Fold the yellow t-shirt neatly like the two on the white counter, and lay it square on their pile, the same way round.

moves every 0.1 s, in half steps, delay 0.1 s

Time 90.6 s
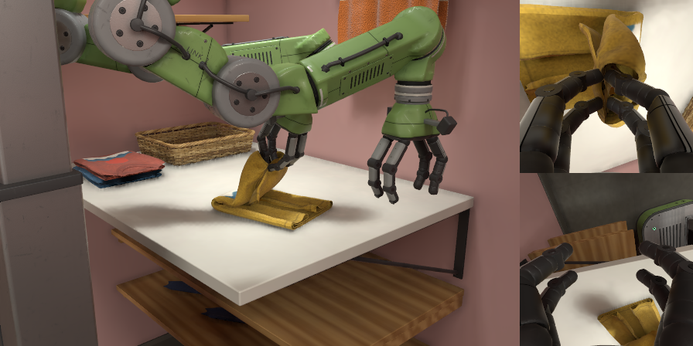C516 R562567464500600500409500459072t518456647i518544647m482544647r482456647e491522438 L507571523467591526429458556000t518504647i518489646m482490646r482506647e450512506

R500498487500536500500 L508512491508500507500e527490492
R500498487500536500500 L507514492508500507500
R499498486500536500500 L507514492506500508500
R499498486500536500500 L508514494506500508500
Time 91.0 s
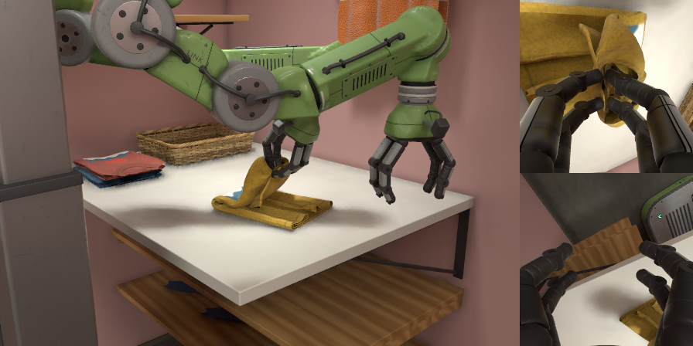C516 R562567461500600501401500485072t518456647i518544647m482544647r482456647e491523437 L509574521461587531432450554000t518504647i518489646m482490646r482506647e456510504

R499498486498538501500 L508516494508500507500
R500498487498538501500 L505516493508500507500
R500498487500536500500 L505516493506500508500
R500498487499534498500 L505516493506500508500
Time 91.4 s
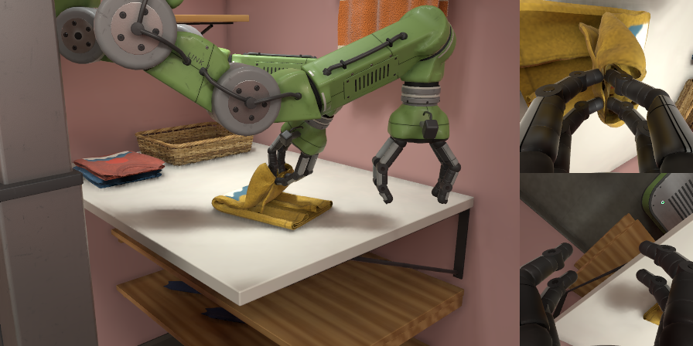C516 R563567458499600500401499512072t518456647i518544647m482544647r482456647e491524437 L511577520456583535435444551000t518504647i518489646m482490646r482506648e463510502

R500498487500534500500 L505518493505500506500
R499498488500532500500 L503518495505500506500
R499498488500532500500 L505516496507500505500
R499500488500530500500 L503514498507500505500
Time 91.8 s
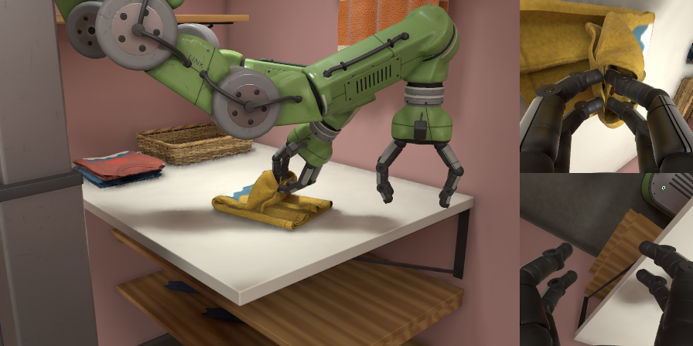C516 R563567455500600500406500535072t518456647i518544647m482544647r482456647e491526436 L512581519451578538438438548000t518504647i518489646m482490646r482506648e469510501

R499498488500528500500 L502514496504500505500
R497498490500526500500 L500514497502500503500
R498498491500526500500 L500512497502500503500
R499500493500524500500 L499508498502500503500
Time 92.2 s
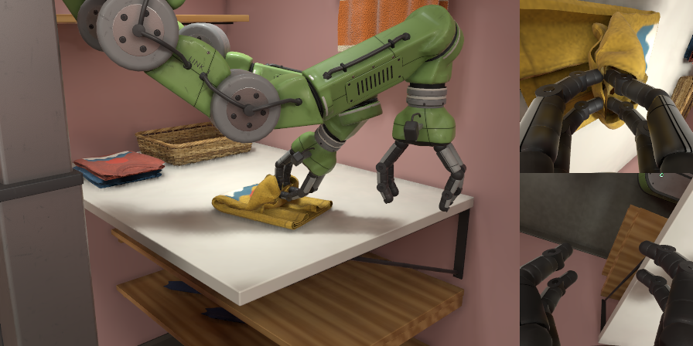C516 R563567453500600501416499555072t518456647i518544647m482544647r482456647e491527436 L513584519448575541441434546000t518504647i518490646m482490646r482506648e473510499

R499498493500520500500 L499504498
L499502498
R496498498500504500500
R497498500
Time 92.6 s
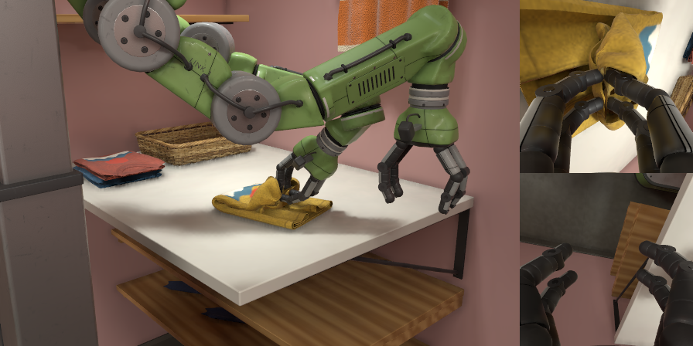C516 R564567452500600501420499561072t518456647i518544647m482544647r482456647e492527436 L513585518447575541441433546000t518504647i518490646m482490646r482506648e474510499

hold
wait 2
R496498501 L497500502501500502500
L495500504
hold
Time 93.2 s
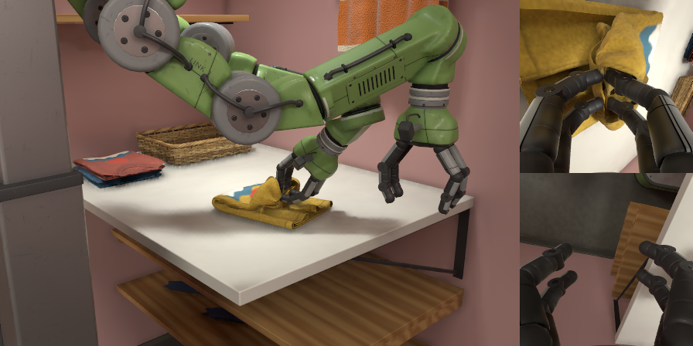C516 R563567452499600501421499561072t518456647i518544647m482544647r482456647e491527436 L513585519447574541442433546000t518504647i518490646m482490646r482506648e475509499

hold
hold
L499500498496500495500t500479487i500530482m500529483r500469479
L500502497494500492500t500497495i500512493m500510494r500489491
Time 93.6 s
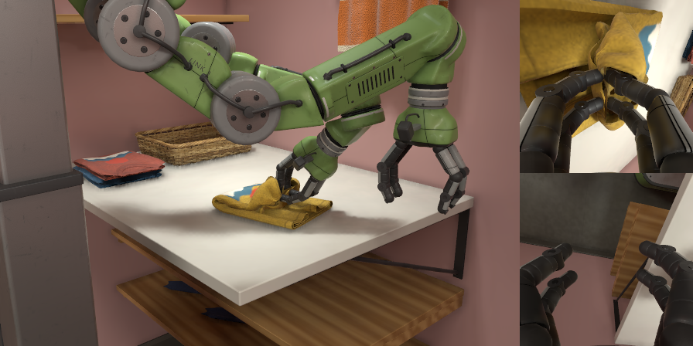C516 R563567452499600501421499561072t518456647i518544647m482544647r482456647e491527436 L513585519447574541441433546000t518504647i518489646m482490646r482506648e474510499

L502502496493500488500t500518499i500489499m500488500r500514498
L503502495493500488500t500524500i500480501m500479501r500523499
L503502495490500487500t500526501i500476502m500476502r500526500
L503500495487500487500t500513500i500486501m500485501r500516501
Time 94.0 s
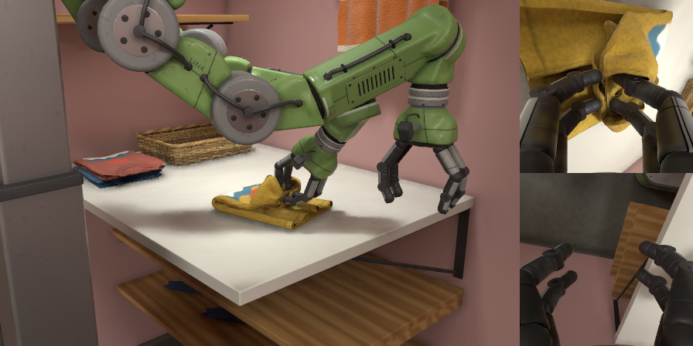C516 R563567452499600501421499561072t518456647i518544647m482544647r482456647e491527436 L514586518453580537436441549029t518523646i518478646m482478646r482521646e469514500

L503500495488500484500t500503500i500495500m500495500r500506500
L505500493488500484500r500500501
L505500493488500484500t500498500i500504500m500504500r500496500
L507498492486500483500t500495499i500510498m500510498r500490498
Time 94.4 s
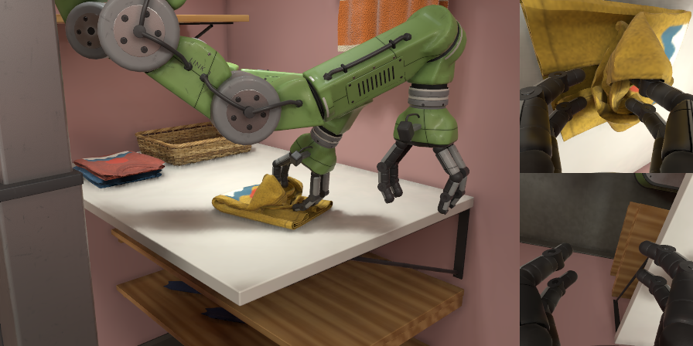C516 R563567452499600501421499561072t518456647i518544647m482544647r482456647e492527436 L516586516463588529430453554045t518531646i518469646m482469646r482531647e463518502

L507498492486500483500t500492498i500513497m500513497r500487497
L507498492486500483500t500494499i500508498m500508498r500492498
L507498492486500483500t500497500i500503500m500503500r500497500
L507498492486500483500i500500501m500499501r500501501
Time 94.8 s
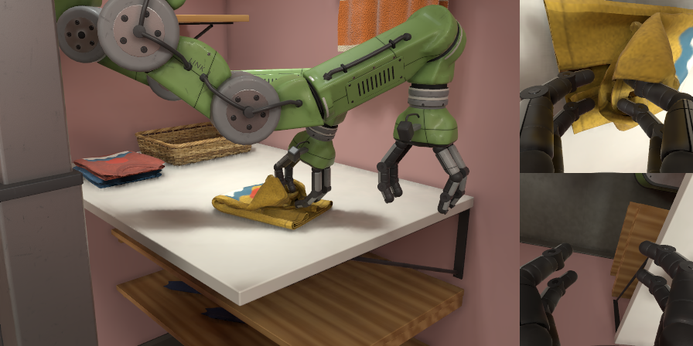C516 R563567452499600501421499561072t518456647i518544647m482544647r482456647e492527436 L519586514474594521425467558027t518523645i518481644m482480644r482520644e457522504

L507498492488500484500t500500501i500499502m500499502
L507496492489500486500i500499501m500499501r500502501
L506496495490500487500i500499501m500499501
L506496495490500487500r500501501
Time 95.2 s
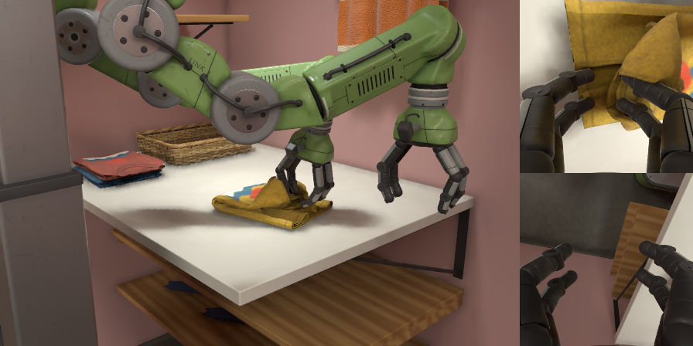C516 R563567452499600501421499561072t518456647i518544647m482544647r482456647e492527436 L521586512485598513423480560028t518523646i518479646m482479646r482522645e453525505

L503498495491500489500
L502498496493500491500
L500498497
hold
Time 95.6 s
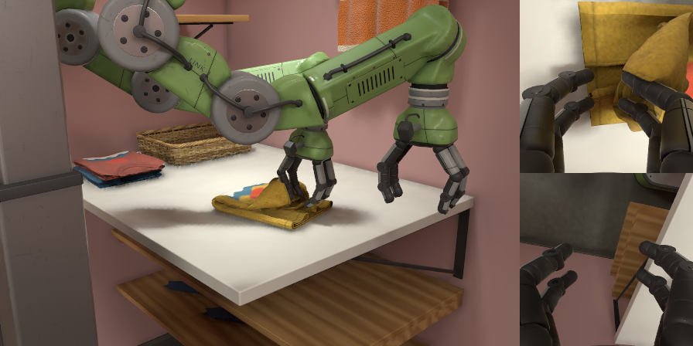C516 R563567452499600501421499561072t518456647i518544647m482544647r482456647e492527436 L522586511492599507421490561028t518523646i518479646m482478646r482522646e450527506

Li500499500
hold
hold
L500500500499500498500r500501500
L502500499496500498500
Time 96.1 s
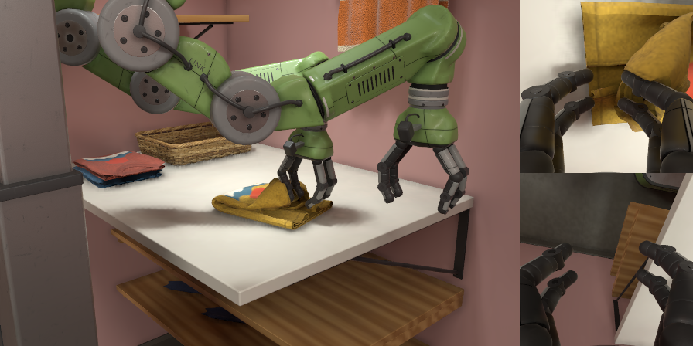C516 R563567452499600501421499561072t518456647i518544647m482544647r482456647e492527436 L523586511492600507421490561029t518523646i518478646m482478646r482522646e450527506

L503500498496500495500
L502500496496500495500
L502502493496500495500
L505502493496500495500
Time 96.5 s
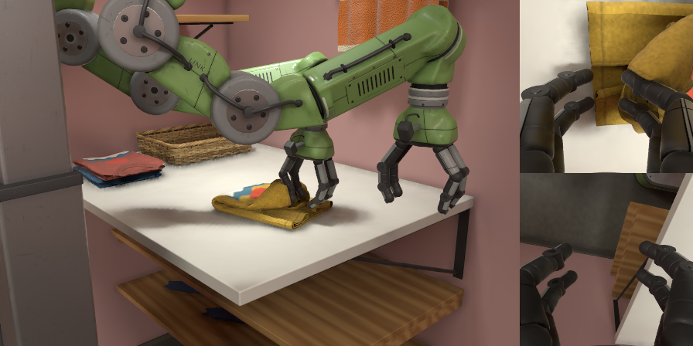C516 R563567452499600501421499561072t518456647i518544647m482544647r482456647e492527436 L524587510495600504421494561029t518523646i518478646m482478646r482523646e449528506

L508502494495500494500
L509502493495500494500t500506501i500493501m500492501r500506501
L508502491495500494500t500507501i500492501m500491501r500507501
L510502490r500506500
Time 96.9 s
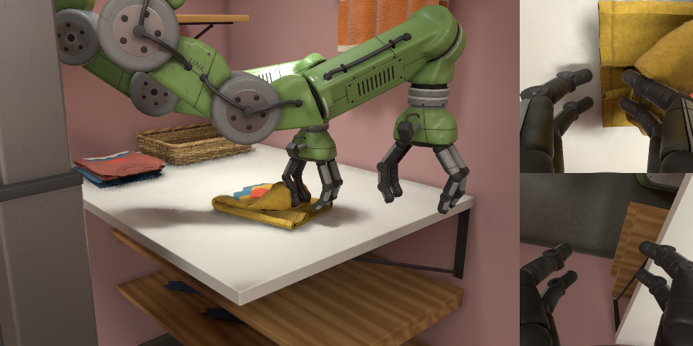C516 R563567452499600501421499561072t518456647i518544647m482544647r482456647e492527436 L526587508499600501421499561038t518528647i518473647m482473647r482527647e449529506

L511502489498500497500i500496500
L513502487
L513502487r500501500
L513500487
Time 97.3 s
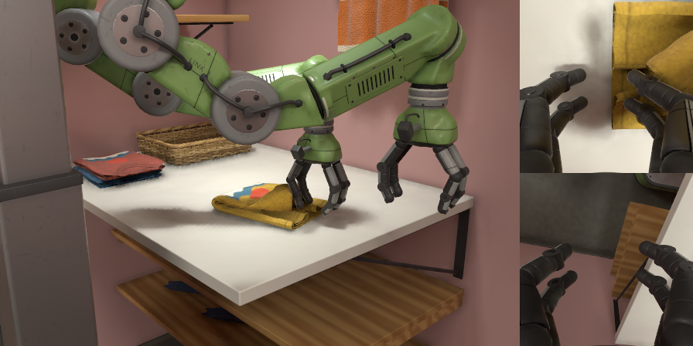C516 R563567452499600501421499561072t518456647i518544647m482544647r482456647e492527436 L529588506500600500421500561044t518530647i518470647m482470647r482530646e452528505

L511500489
L511500489
L510500490
L508500491
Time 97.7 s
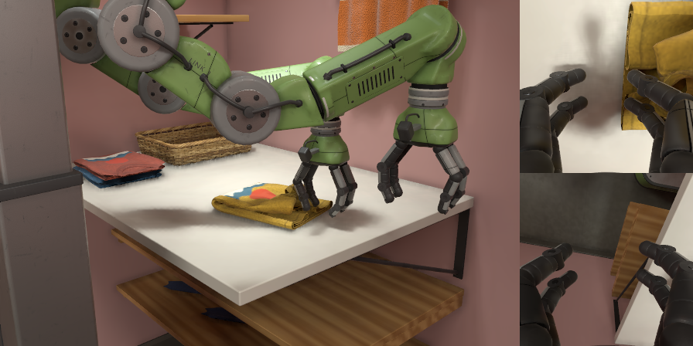C516 R563567452499600501421499561072t518456647i518544647m482544647r482456647e492527436 L532588504500600500421500561044t518530647i518470647m482470647r482530647e455527505

hold
hold
L497498500500500500500
hold
L498496501t500502500i500498500m500498500r500502500e503512500
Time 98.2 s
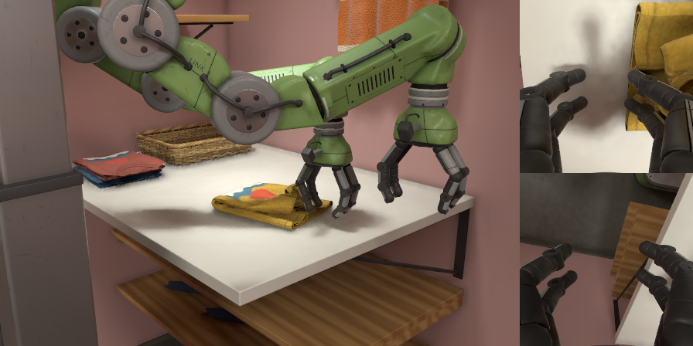C516 R563567452499600501421499561072t518456647i518544647m482544647r482456647e492527436 L533589503500600500421500561045t518530647i518469647m482470647r482530647e456526504

L498488501500498500500t500508500i500492500m500492500r500508500e503512500
L497476500500496500500t500513500i500487500m500487500r500513500e503502500
Re503500500 L498466501500494500500t500517500i500483500m500483500r500517500e503488500
L494468502500494500500t500517500i500482500m500482500r500518500
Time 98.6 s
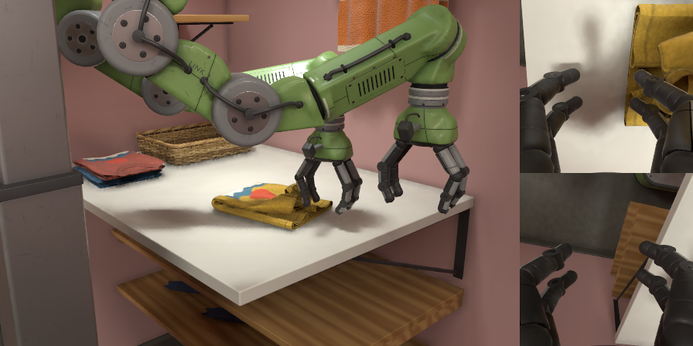C516 R563567452499600501421499561072t518456647i518544647m482544647r482456647e492528436 L533585503500600500420500559069t518543647i518458647m482458647r482542647e456527504

L495468504500494500500t500513500m500486500r500514500
L494470502500492500500i500492499
L495472504500492500500m500497499
L494478505500492500500
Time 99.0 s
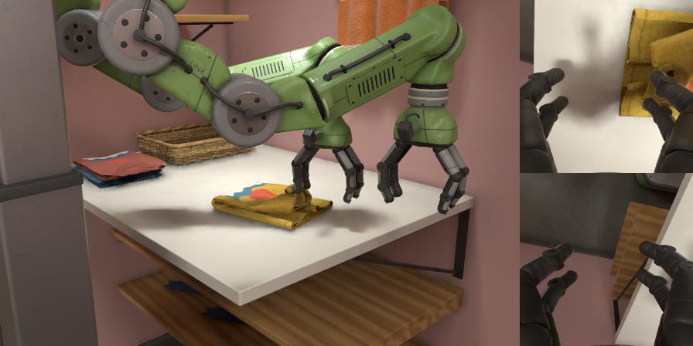C516 R563567452499600501421499561072t518456647i518544647m482544647r482456647e492528436 L532578504501600500417501555095t518556647i518445647m482445647r482555647e455526505

L491484512500490500500
L490490516499488498500
L487490523498486497500
L485490530499486496500
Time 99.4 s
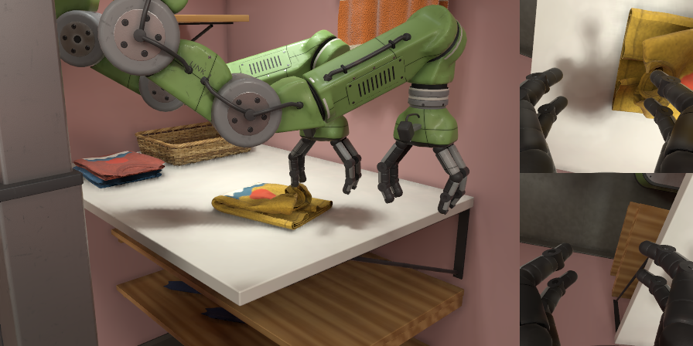C516 R563567452499600501421499561072t518456647i518544647m482544647r482456647e492528436 L531576507502600499412502548095t518556647i518444646m482445646r482555647e454527506

L483492536499486496500
L481492538498488497500
L481494540498488497500
L481494540500486497500
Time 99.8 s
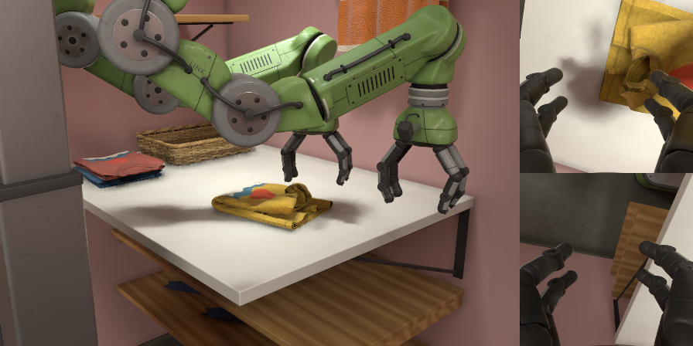C516 R563567452499600501421499561072t518456647i518544647m482544647r482456647e492528436 L528574514505600498408505539095t518556647i518444646m482445646r482555647e449528509

L481494538500486497500
L482494535499486496500
L481498528498488497500
L483500521499488498500
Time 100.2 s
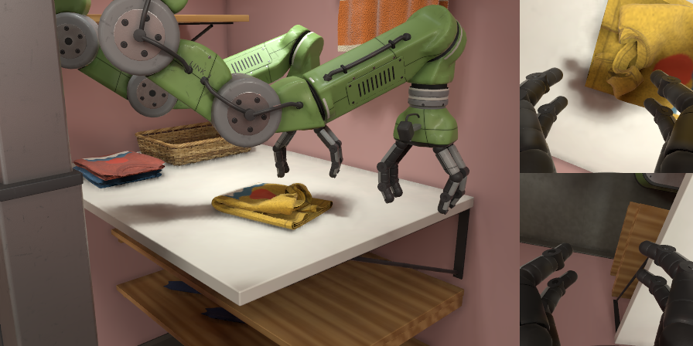C516 R563567452499600501421499561072t518456647i518544647m482544647r482456647e492528436 L524574522508600497405508530095t518556647i518444646m482445646r482555647e445530511

L486508514
L485520510
L485530507
L487534503
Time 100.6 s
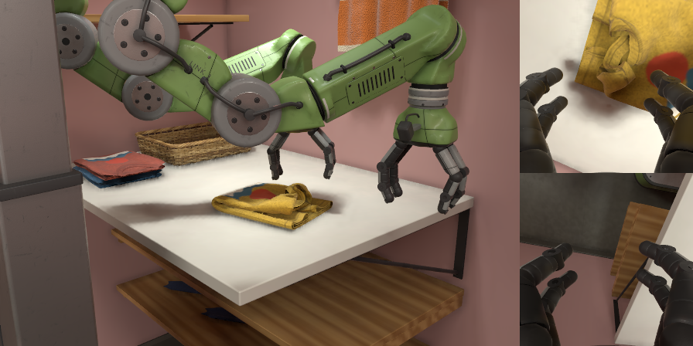C516 R563567452499600501421499561072t518456647i518544647m482544647r482456647e492528436 L521578524508600497404508527095t518556647i518444646m482445646r482555647e442532511

L493530501
L496528498
L499524498
L499520498
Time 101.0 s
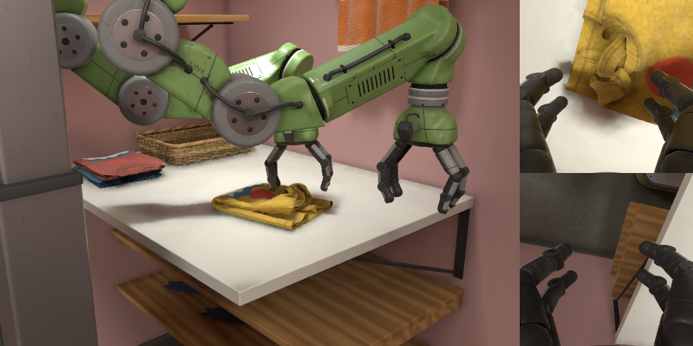C516 R563567452499600501421499561072t518456647i518544647m482544647r482456647e492528436 L521584524508600498404508527095t518556647i518444646m482445646r482556647e441534511

L498512501
hold
hold
L497498500
hold
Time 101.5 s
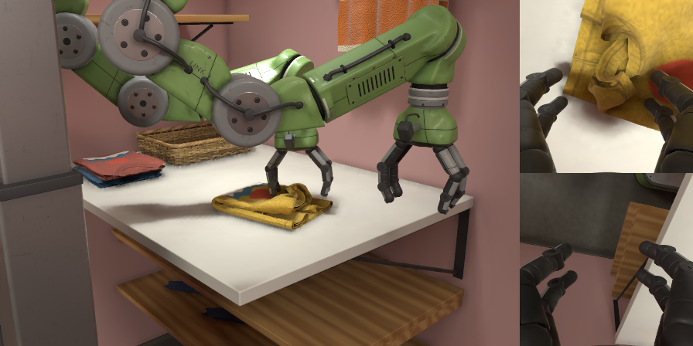C516 R563567452499600501421499561072t518456647i518544647m482544647r482456647e492528436 L521585524508600498404508527095t518556647i518444646m482445646r482556647e441535511

L503498498
L508498497
L512498496499498498500
L513500494
L515500493
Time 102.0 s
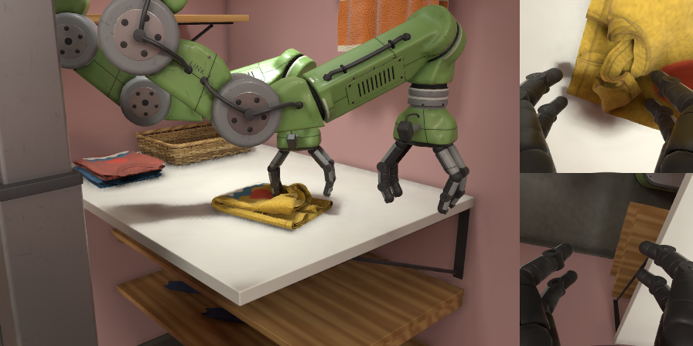C516 R563567452499600501421499561072t518456647i518544647m482544647r482456647e492528436 L523585523508600497404509526095t518556647i518444646m482445646r482556647e443534511

L518498494
L521498494
L519500492500500497500
L521498491
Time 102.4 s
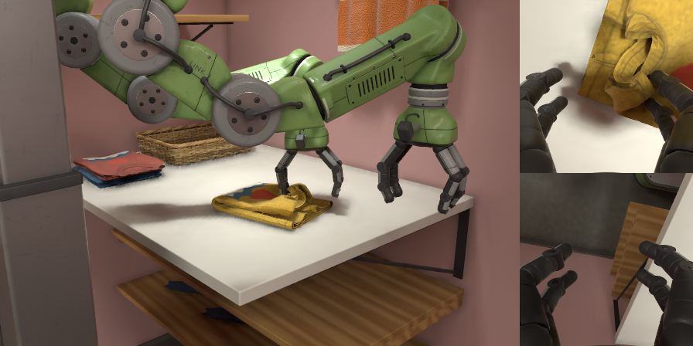C516 R563567452499600501421499561072t518456647i518544647m482544647r482456647e492528436 L528586522508600497404509526095t518556647i518444646m482445646r482556647e447533511

L521498491
L519498492500500500500
L518498494
L519498495
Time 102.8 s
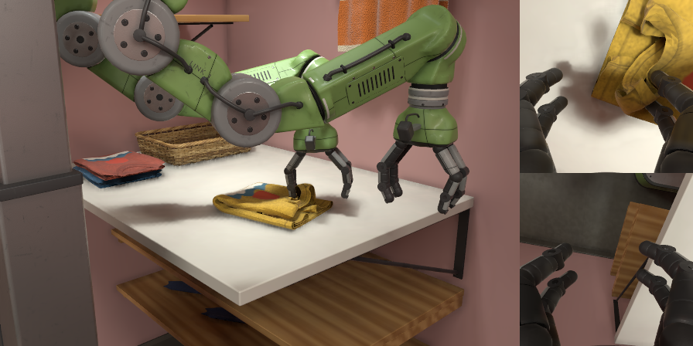C516 R563567452499600501421499561072t518456647i518544647m482544647r482456647e492528436 L532586520509600497404509526096t518556647i518444646m482445646r482556647e451531511

L516500495
L512500496
L509498495
hold
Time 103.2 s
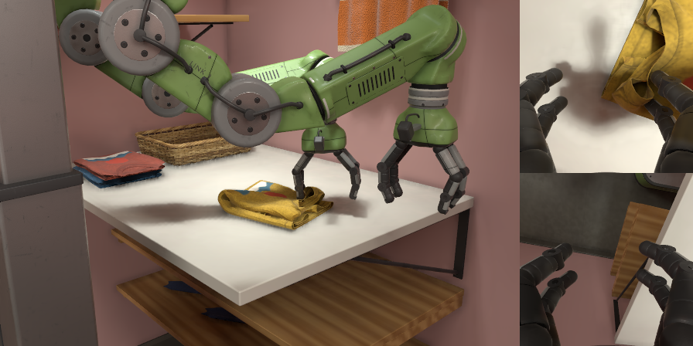C516 R563567452499600501421499561072t518456647i518544647m482544647r482456647e492528436 L536586519509600497404509526096t518556647i518444646m482445646r482556647e454529511

L500498500
hold
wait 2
L493500501
L488498501
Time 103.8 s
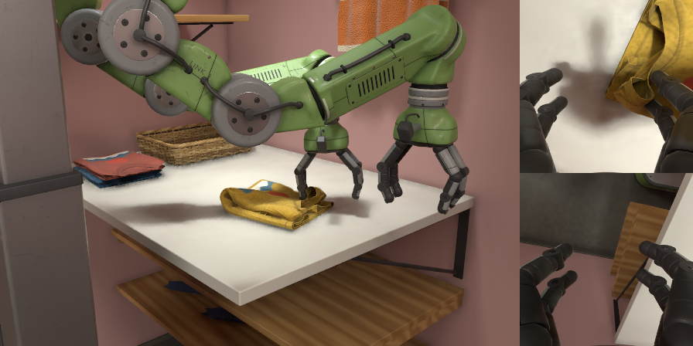C516 R563567452499600501421499561072t518456647i518544647m482544647r482456647e492528436 L537586519509600497404509526096t518556647i518444646m482445646r482556647e454529511

L485498504
L485498504
L484500505
L484498505
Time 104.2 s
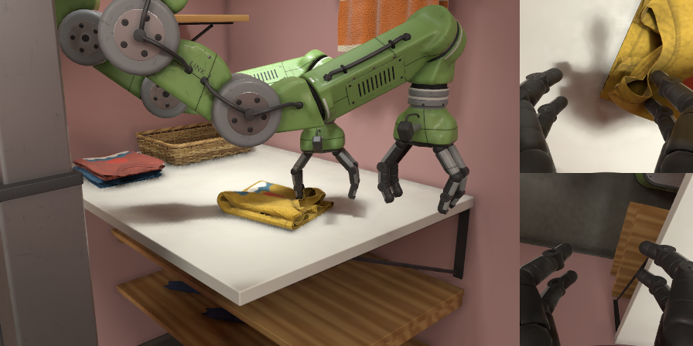C516 R563567452499600501421499561072t518456647i518544647m482544647r482456647e492528436 L534586519509600497404509526096t518556647i518444646m482445646r482556647e452531511

L485498504
L486500501
L487498503
L490498503
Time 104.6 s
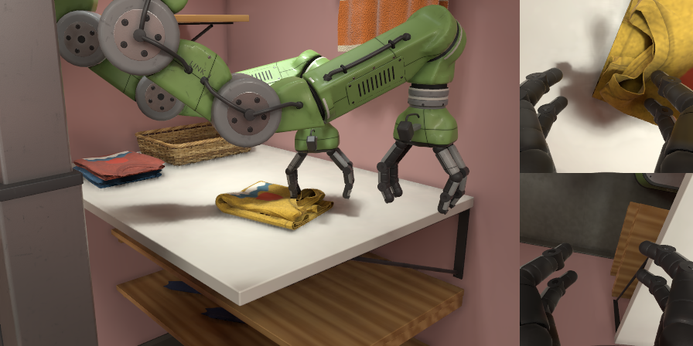C516 R563567452499600501421499561072t518456647i518544647m482544647r482456647e492528436 L531586520509600497404509526096t518556647i518444646m482445646r482556647e449532511

L491498502
L491496502
L493488501
L496482501
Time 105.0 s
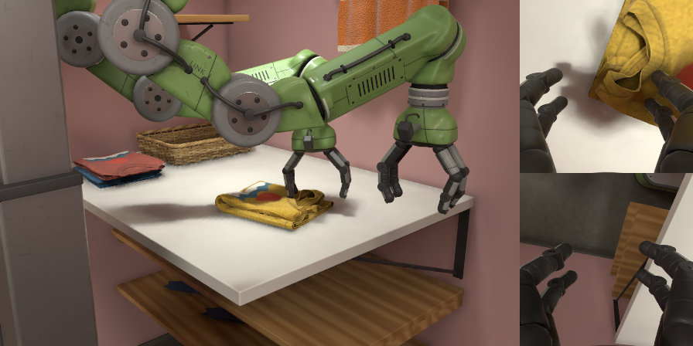C516 R563567452499600501421499561072t518456647i518544647m482544647r482456647e492528436 L530585521509600497404509526096t518556647i518444646m482445646r482556647e448532511

L496478501
L496476501
L497476500
L497476500
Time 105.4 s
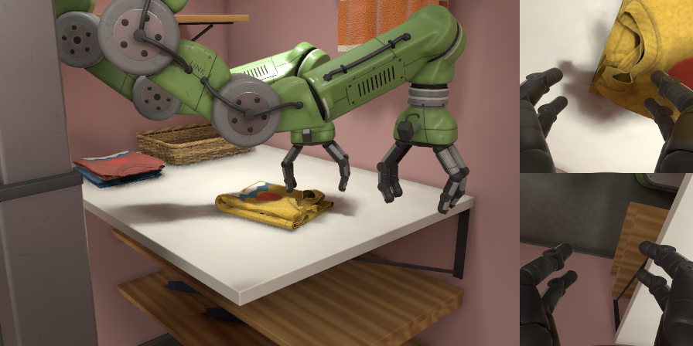C516 R563567452499600501421499561072t518456647i518544647m482544647r482456647e492528436 L530581521509600497404509526096t518556647i518444646m482445646r482556647e449531511

L497474500
L497474500
L499476498
L497478500
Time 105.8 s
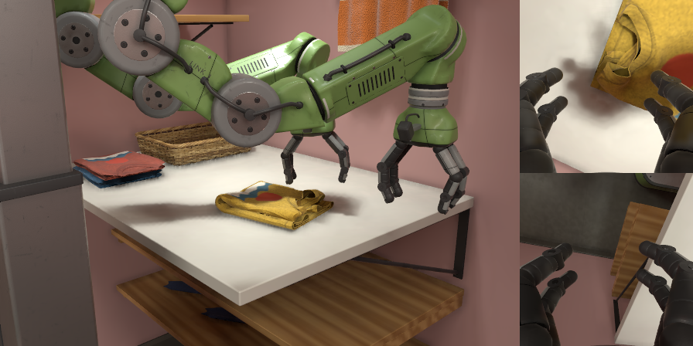C516 R563567452499600501421499561072t518456647i518544647m482544647r482456647e492528436 L530576521509600497404509526096t518556647i518444646m482445646r482556647e449530511

L498486501
hold
hold
hold
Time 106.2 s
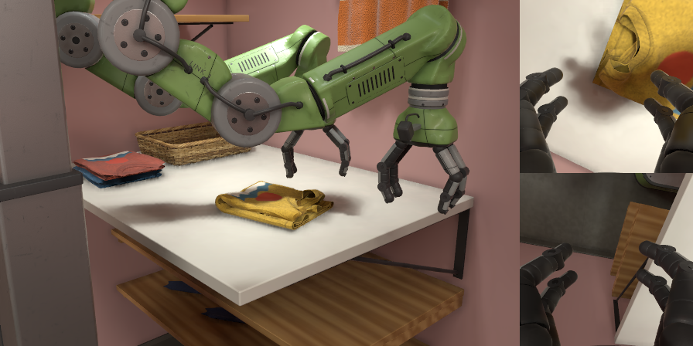C516 R563567452499600501421499561072t518456647i518544647m482544647r482456647e492528436 L530574521509600497404509526096t518556647i518444646m482445646r482556647e450529511

R494498505t500505500i500495500m500495500r500505500 L493498501t500493499i500506500m500506500r500495499
R492498509 L488498504501502502500t500488499i500511500m500511500r500490499
R490500516t500505500i500495500m500495500 L481496508501504502500t500496500i500507501m500506501r500495501
R486500521r500503500 L476496509501506502500t500489500i500518500m500518500r500484500
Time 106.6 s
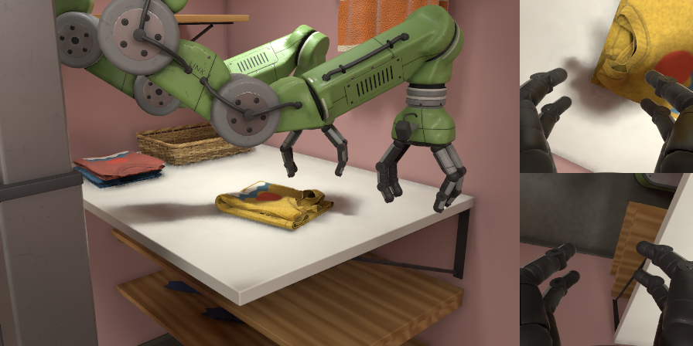C516 R563567454500600501421499561063t518461647i518540647m482540647r482460647e491528436 L528573521508600498404508528079t518547646i518452646m482453646r482548646e449529511

R481502528t500508499i500489498m500489498r500511498 L471496512501508502500t500502500i500503500m500503500r500496500
R479502532t500502500i500498500m500498500r500502500 L467496516501508502500t500501500
R477504536t500499500i500501500 L461494518501508502500t500501500r500503500
R475504540 L456494519501510502500i500498500
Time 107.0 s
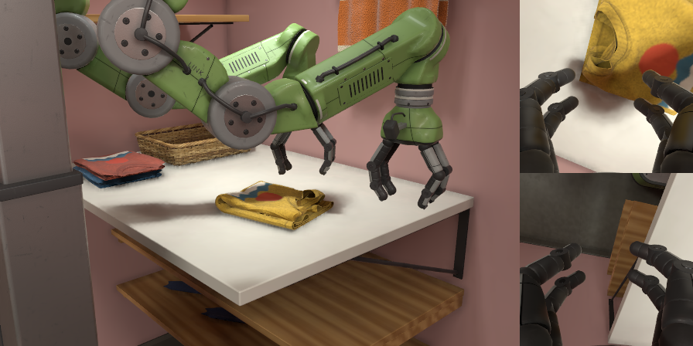C516 R559568460500600500421500561055t518464646i518535646m482536646r482464647e489529437 L521573524507600498406508533075t518547647i518456647m482457647r482544646e444530512

R472504545500500500500 L454494519501512504500t500497500
R471504548 L452494520501512504500
R471504551 L449494522502512503500
R470504552 L447494524502512503500
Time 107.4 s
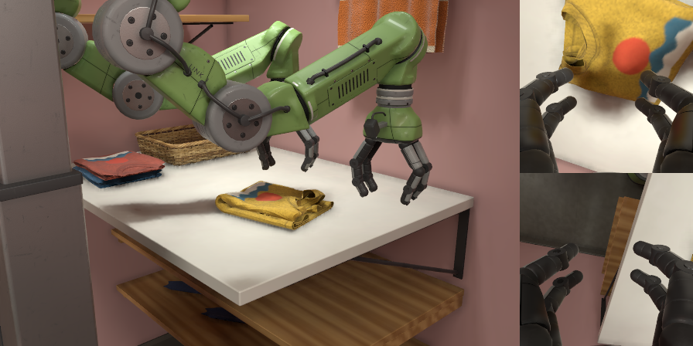C516 R553569470500600500421500561059t518462646i518537646m482537647r482463647e487531438 L512571528505600499409506541072t518544647i518456647m482456646r482544647e436531512

R468504553500500500500 L445492523501512504500
R470504552 L446492522501514504500
R470504549 L449494522501514504500
R471504548 L450496521502512503500
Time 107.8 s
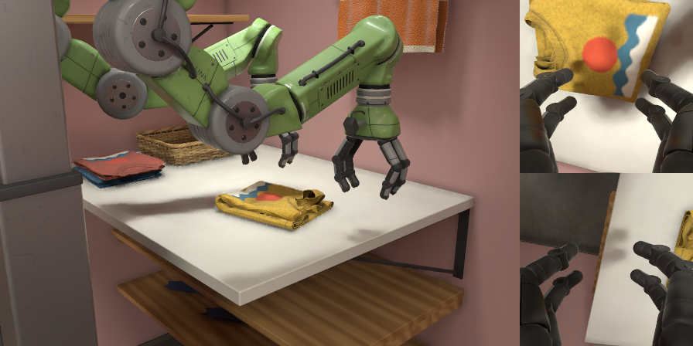C516 R547571481500600499421500561059t518462646i518537646m482537647r482463647e487532440 L501570533503600499413503550072t518544647i518456647m482456646r482544647e429531511

R473504547 L452494520502512503500
R475504543 L455494520502510503500
R477504539 L460496517501510504500
R479504534 L466496514501508504500
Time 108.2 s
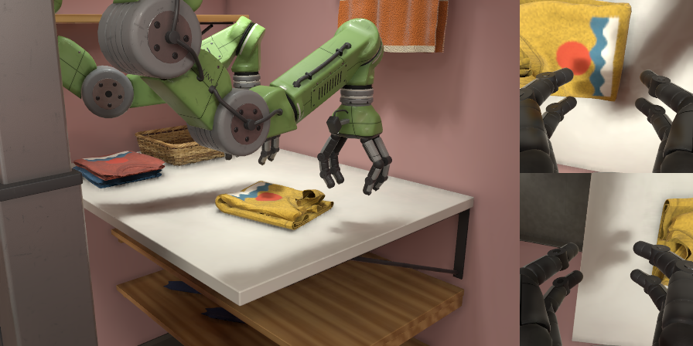C516 R542572490500600499421500561059t518462646i518537646m482537647r482463647e487533442 L491569537501600500418501557072t518544647i518456647m482456646r482544647e422530510

R482502529 L471496512502508503500
R486500521 L475496510501506502500
R488500514500500500500 L481496508
R490500510 L485498504501502502500
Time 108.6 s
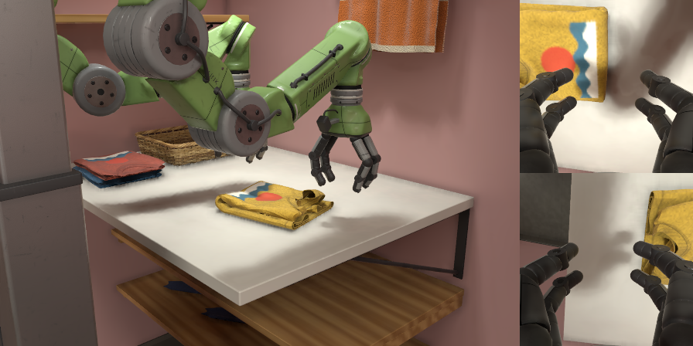C516 R539572495500600499421500561059t518462646i518537646m482537647r482463647e487534444 L486568539500600500420500560072t518544647i518456647m482456646r482544647e419529510

R497500505
hold
hold
hold
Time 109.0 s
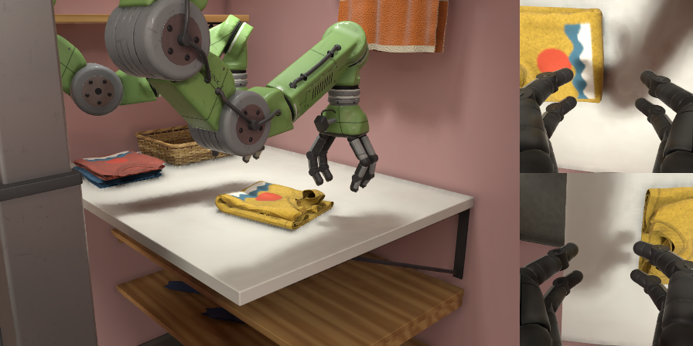C516 R539573496500600499421500561059t518462646i518537646m482537647r482463647e487534444 L486568540500600501420499561072t518544647i518456647m482456646r482544647e418529509

hold
hold
R497498500 L499500498
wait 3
R497500500t500501500i500499500m500499500r500501500 L500502497499500498500t500495500i500506500m500506500r500494500
R496500501t500505500i500492499m500492499r500508499 L502504496t500489500i500511500m500511500r500489500
R495500504t500502500i500498500m500498500r500502500 L502508496499500498500t500488500i500512500m500512500r500488500
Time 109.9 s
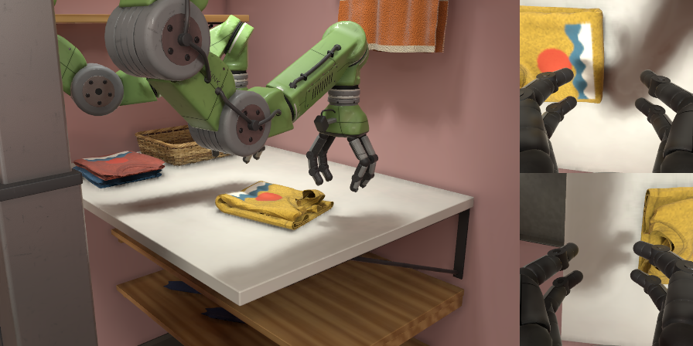C516 R538573496500600499421500561056t518464646i518536646m482535647r482464647e487534444 L486569539500600500420500560063t518539647i518461647m482460647r482539647e418529509

R495498504t500504499i500495499m500494499r500506499 L503510495499502498500t500496500i500503500m500503500r500497500
R494498505t500501500i500501500m500502500r500499500 L505514493498502497500t500493498i500511498m500511498r500489498
R492500506503500500500 L507516492498500497500t500498500i500502500m500502500r500498500
R491500507t500499501i500502501 L505518493498500497500t500496499i500505499m500505499r500495499
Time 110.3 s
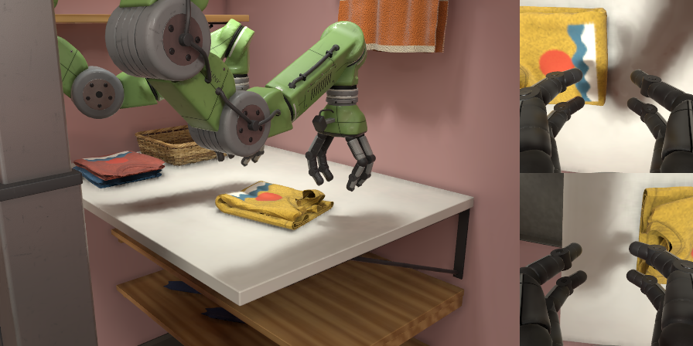C516 R537573497500600500420500561051t518466646i518533646m482533646r482467646e487534444 L487572538501600499421502561044t518530646i518471646m482471646r482529646e418531509

R491500507501500502500 L507520492496500495500t500488497i500516496m500516496r500484496
R491502507 L505522493496500495500t500499500i500503500m500503500r500497500
R492502509501500502500 L505524493496500495500t500493499i500511498m500511498r500489498
R490500510 L503524495496502495500t500506502i500492502m500492502r500508502
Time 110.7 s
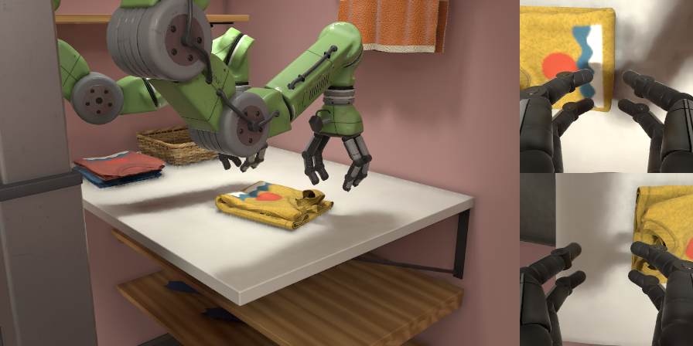C516 R536573499499600500420499561053t518465647i518535647m482534646r482466646e487534445 L489576537504600497421505561031t518525645i518478645m482478645r482522645e418534509

R490500510501500502500 L503526495496502495500i500493502m500493502r500507502
R489500509501500502500 L502526496
R489500509504500502500 L500526497499500496500
R490500510 L500524497
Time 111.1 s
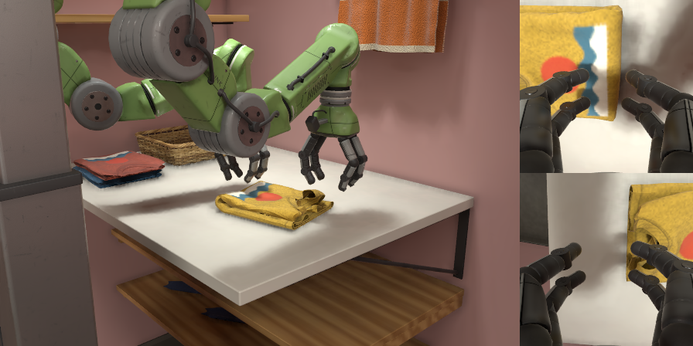C516 R534573501498600501421497561053t518465647i518535647m482534646r482466646e487535445 L490582536506600494422508562041t518529646i518472647m482472647r482528647e417537509

R491500507 L499522498
R491500507 L499520498500500500500
R492500506501500502500 L499518498
R494500505 L499518498
